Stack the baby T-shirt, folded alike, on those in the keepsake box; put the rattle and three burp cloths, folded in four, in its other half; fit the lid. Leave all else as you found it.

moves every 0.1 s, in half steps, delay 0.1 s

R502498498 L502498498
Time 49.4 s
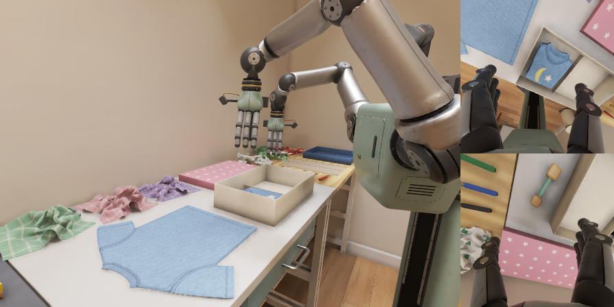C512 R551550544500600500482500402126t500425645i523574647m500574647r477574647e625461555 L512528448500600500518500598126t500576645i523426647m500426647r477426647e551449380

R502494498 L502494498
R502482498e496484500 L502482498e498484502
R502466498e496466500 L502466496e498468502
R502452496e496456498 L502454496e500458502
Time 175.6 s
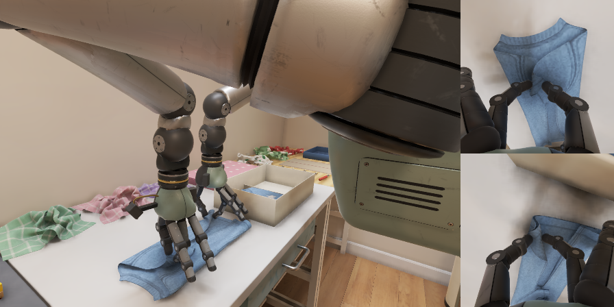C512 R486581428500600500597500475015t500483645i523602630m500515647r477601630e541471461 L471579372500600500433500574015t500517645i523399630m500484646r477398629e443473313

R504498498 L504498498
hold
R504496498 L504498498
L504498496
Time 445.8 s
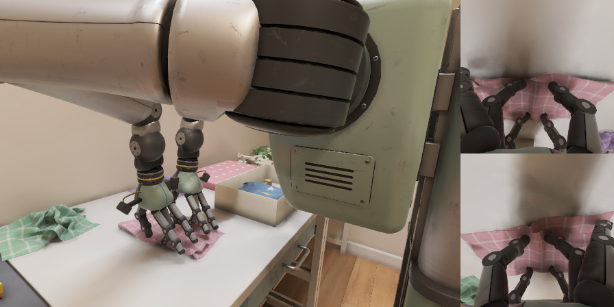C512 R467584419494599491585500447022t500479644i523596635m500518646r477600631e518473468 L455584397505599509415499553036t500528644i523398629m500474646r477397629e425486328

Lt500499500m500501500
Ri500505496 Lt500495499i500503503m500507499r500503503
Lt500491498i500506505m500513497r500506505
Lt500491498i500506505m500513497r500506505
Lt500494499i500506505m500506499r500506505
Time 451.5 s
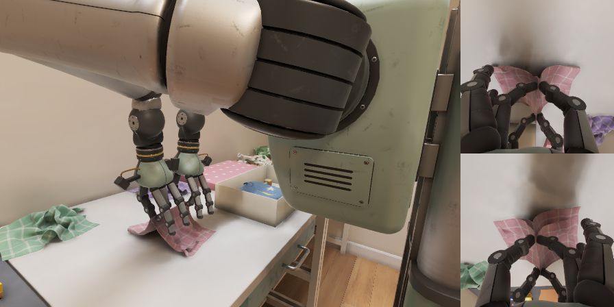C512 R468568418494599492583500444000t500488643i523578645m500505643r477578645e523463469 L455568397505599509417500556000t500511644i523423645m500494643r477422645e427472326

R508446497500500498500m500486494 L504444496e509460491
R509446495 L504446496e513452491
R509448493 L506448497e515452493
R511450493 L509450495m500516493e513462491
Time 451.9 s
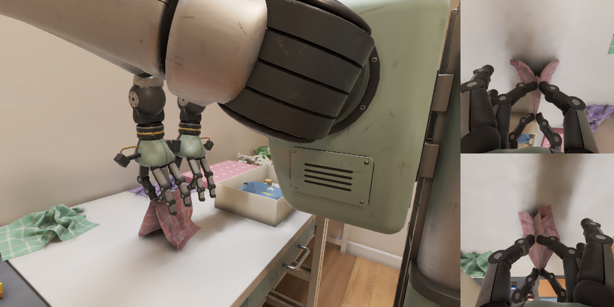C512 R469557417495599491583500444000t500488644i523578645m500505643r477578645e525457468 L456558397506599509417500556000t500511644i523423645m500494644r477422645e429465324

R515450491 L513450491
R519448488m500486493 L517450488
R524450484 L524450484t500487494m500516492e519454486
R530452481 L528450481e522448482
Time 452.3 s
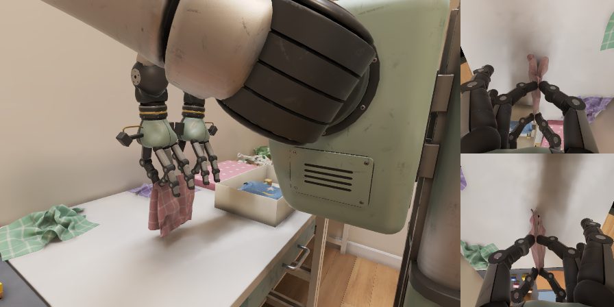C512 R472546415495599491583500444000t500488644i523578645m500505643r477578645e530451468 L458546395506599509417500556000t500511644i523423645m500494644r477422645e431457321

R532456479 L534454479e516466483
R532460479 L534460477e510480483
R534466479 L535468475e509484485
R536474477 L537474475
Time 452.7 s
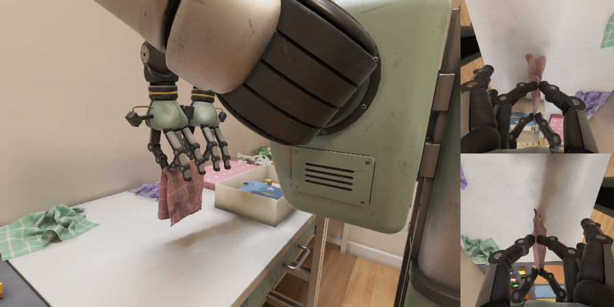C512 R478536411495599491583500444000t500488644i523578645m500505643r477578645e534446467 L465536391505599509417500556000t500511644i523423645m500494644r477422645e435448316

R539480476e514484497 L539478476
R541480474e514482497 L541480472
R543484474e512488499 L541484472
R541490474 L539488474
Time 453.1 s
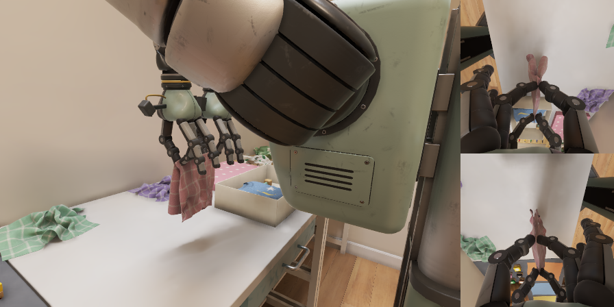C512 R486531405495599491583500444000t500488644i523578645m500505643r477578645e538442467 L473531385506599509417500556000t500511644i523423645m500494644r477422645e437445313

R532492479 L532494479
R523496486 L524496484
R515498491 L515498489
hold
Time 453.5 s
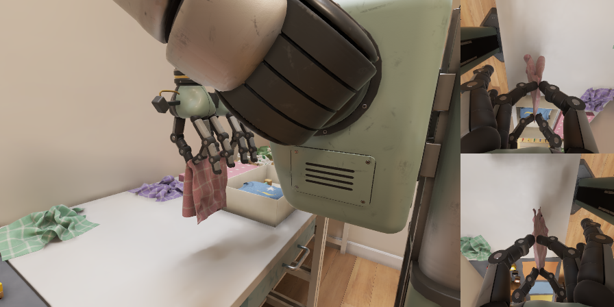C512 R493529401494599491583500445000t500488644i523578645m500505643r477578645e540440466 L480530380506599509417500556000t500511644i523423645m500494644r477422645e438444312

hold
hold
hold
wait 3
B499497500
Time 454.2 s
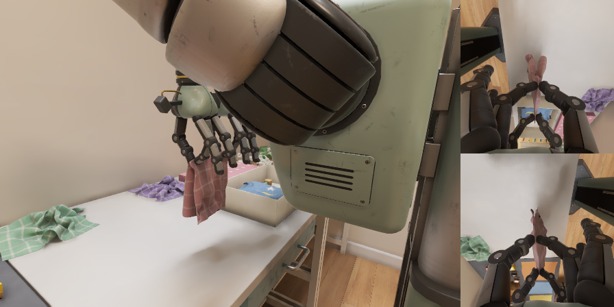C512 R494529400495599491583499445000t500488644i523578645m500505643r477578645e540440466 L481530380506599509417500556000t500511644i523423645m500494644r477422645e438444312

B498490500
B496482500
B494474500
B492466500
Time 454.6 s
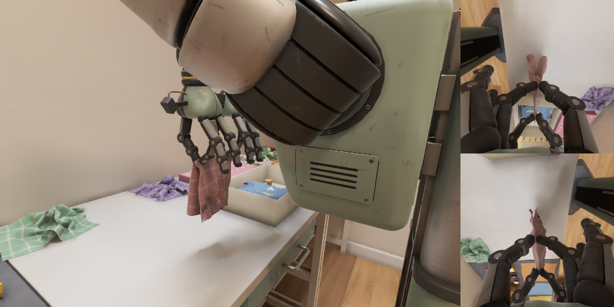C512 R497529404495600491583499445000t500488644i523578645m500505643r477578645e543440469 L484530383506599509417500556000t500511644i523423645m500494644r477422645e441444314

R508498503 B491459500
B490453500
B489447500
B487443500
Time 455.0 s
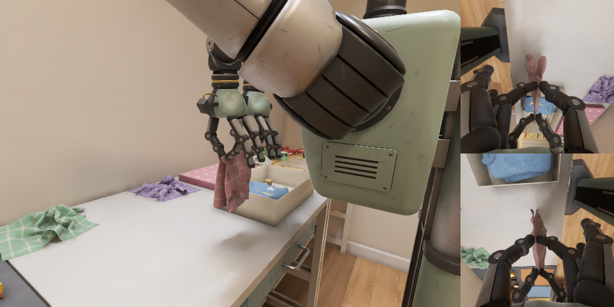C512 R512529417495599491583499445000t500488644i523578645m500505643r477578645e556440482 L499530397506599509417500556000t500511644i523423645m500494644r477422645e454443327

B486439500
B486435500
B486434501
B485431501
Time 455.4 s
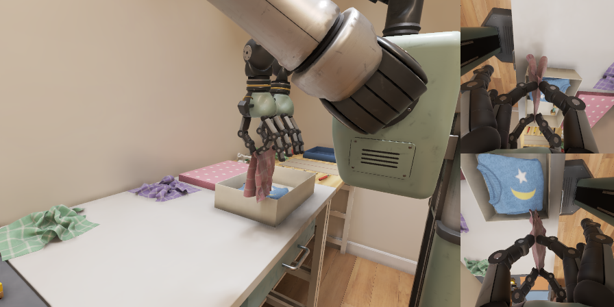C512 R533529437495599491583499445000t500488644i523578645m500505643r477578645e575440500 L519530416506599509417500556000t500511644i523423645m500494644r477422645e474444345

B485432500
B485433500
B485436500
B486438500
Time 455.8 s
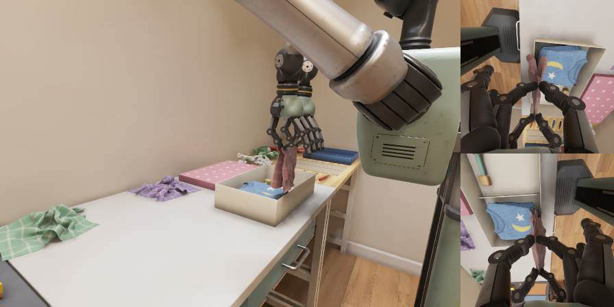C512 R555529458495599491583499445000t500488644i523578645m500505643r477578645e597440522 L542530438506599509417500556000t500511644i523423645m500494644r477422645e496444367

B487442500
B488447500
B490452500
B491458500
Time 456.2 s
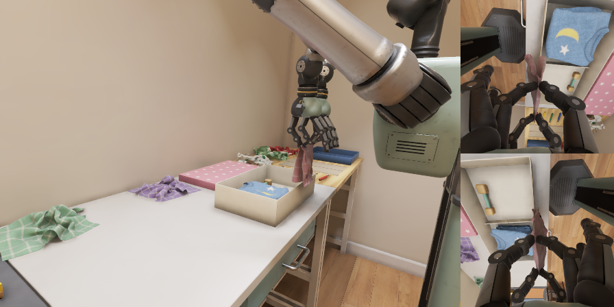C512 R573529476495599491583499445000t500488644i523578645m500505643r477578645e617440540 L560530456506599508417500556000t500511644i523423645m500494644r477422645e515444385

B492465500
B494473500
B496481500
B497489500
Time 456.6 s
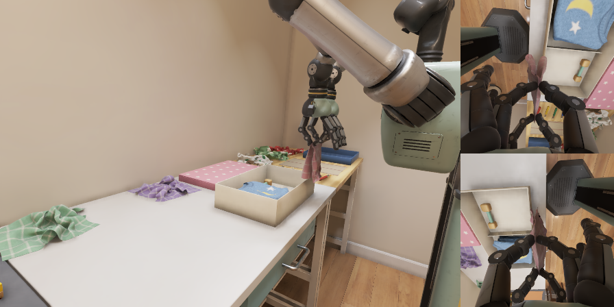C512 R584529486495599491583499445000t500488644i523578645m500505643r477578645e628440551 L571530466506599508417500556000t500511644i523423645m500494644r477422645e527444396

hold
hold
hold
hold
